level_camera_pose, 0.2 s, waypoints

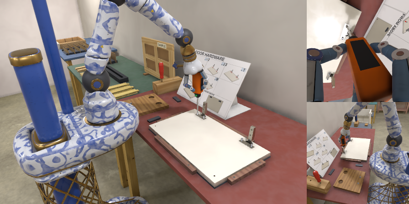R 180 430 1032, 26 95 14, 87 -30 40, 40, tips 0 -29 145, 27 16 145, -19 12 145. Base. Camera 610, -3 43 90, 100 8 0
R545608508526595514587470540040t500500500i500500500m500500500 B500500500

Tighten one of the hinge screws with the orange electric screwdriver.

R545609508526595514587470540025t500531484i462476474m535482475
